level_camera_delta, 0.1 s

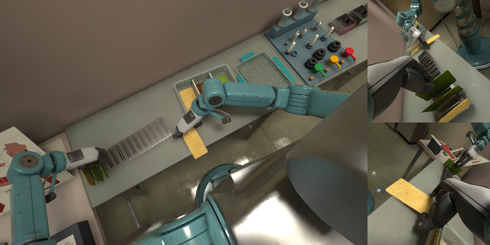R -21 768 232, 0 100 0, -87 0 -49, 32, tips 16 14 109, 15 80 109, 6 44 69. L -331 707 109, 1 100 1, -84 1 -53, 1, tips 15 -37 125, 21 -53 125, 4 -53 126. Base. Camera 786, -5 94 33, 100 5 0

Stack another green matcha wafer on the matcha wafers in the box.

R501460511500500500485t500503499i500496499m500500498 L538490508504501492499t500493498i500500500m499502499 B500500500
